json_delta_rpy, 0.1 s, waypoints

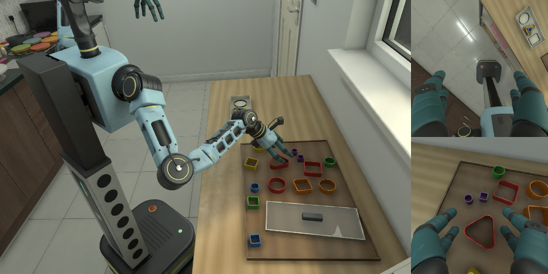R 404 -540 72, 51 -39 -77, -60 -80 0, 76, tips 19 -46 131, 19 46 131, -19 46 131, -19 -46 131. L 437 167 477, 0 0 -100, 0 -100 0, 112, tips 19 66 131, 19 -66 131, -19 -66 131, -19 66 131. Base. Camera -335 -932 775, 54 59 -60, 68 -73 -10

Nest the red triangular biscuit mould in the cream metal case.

{"right": {"position": {"x": -0.3, "y": 1.4, "z": -13.3}, "thumb": {"thumb_x": 0.0, "thumb_y": -0.2, "thumb_z": 0.0}, "index": {"index_x": 0.0, "index_y": -0.3, "index_z": -0.1}, "middle": {"middle_x": 0.0, "middle_y": -0.1, "middle_z": 0.0}, "ring": {"ring_x": 0.0, "ring_y": 0.3, "ring_z": -0.1}}, "left": {"position": {"x": -0.1, "y": 0.0, "z": 0.0}, "rotation": {"roll": -0.1, "pitch": -0.1, "yaw": 0.0}}}
